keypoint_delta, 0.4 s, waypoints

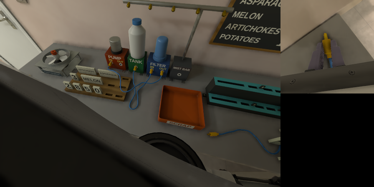R 823 539 -1, 48 80 -37, -61 0 -80, 16. Base. Camera 558, 0 81 58, 100 0 0

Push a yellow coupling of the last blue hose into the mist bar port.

R499440501490500488510500513 B500500500
